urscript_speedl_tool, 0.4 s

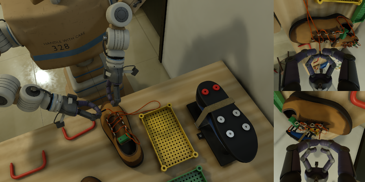R -169 665 277, 78 62 4, -43 49 76, 0, tips 0 -9 130, 0 7 131. L -129 652 306, -18 81 -56, 43 -45 -78, 13, tips 0 15 130, 0 -15 130. Base. Camera 794, -5 88 48, 100 5 0

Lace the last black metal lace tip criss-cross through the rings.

speedl(in_tool([-0.001, 0.000, -0.002, 0.00, -0.03, 0.00]), a=5) # right
rq_move(254) # right
set_thumb([0.000, 0.000, 0.000]) # right
set_index([0.000, 0.000, 0.000]) # right
speedl(in_tool([-0.051, 0.000, -0.005, -0.12, -0.54, 0.03]), a=5) # left
rq_move(228) # left
set_thumb([0.000, 0.000, 0.000]) # left
set_index([0.000, 0.000, 0.000]) # left
set_base([0.000, 0.000, 0.000])
